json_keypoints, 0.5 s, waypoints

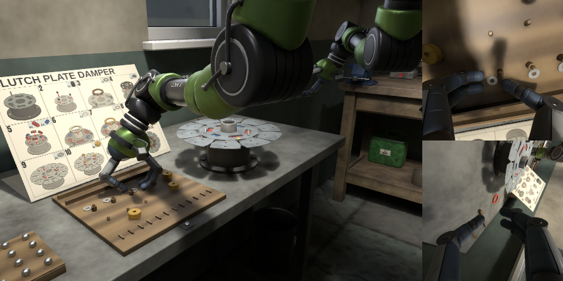R 430 -447 158, 50 70 -52, -2 61 79, 26, tips 0 -23 146, 12 21 147, -12 21 147. L 502 185 1, 0 0 -100, 35 94 0, 27, tips 0 22 130, 12 -21 130, -12 -21 131. Base. Camera -85 557 347, 64 -70 -32, -74 -67 -1
{"right": {"points": [370.2, -530.1, 220.7, 430.4, -460.7, 140.2, 429.4, -432.7, 176.7], "thumb": [0.0, -22.5, 145.7], "index": [11.5, 20.6, 146.6], "middle": [-11.5, 20.5, 146.6]}, "left": {"points": [501.4, 184.2, 121.0, 509.7, 206.6, 1.2, 493.5, 162.9, 0.9], "thumb": [0.0, 22.5, 129.7], "index": [11.5, -21.3, 130.4], "middle": [-11.5, -21.3, 131.0]}, "base": [0.0, 0.0, 0.000]}

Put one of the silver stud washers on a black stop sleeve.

{"right": {"points": [370.6, -530.1, 220.7, 430.8, -460.7, 140.2, 429.8, -432.7, 176.7], "thumb": [0.0, -23.0, 145.7], "index": [11.5, 20.5, 146.5], "middle": [-11.5, 20.0, 146.1]}, "left": {"points": [501.4, 184.2, 119.7, 506.5, 198.6, -0.2, 496.2, 170.6, -0.3], "thumb": [0.0, 13.6, 129.4], "index": [11.5, -12.6, 130.9], "middle": [-11.5, -11.9, 131.0]}, "base": [0.0, 0.2, 0.000]}
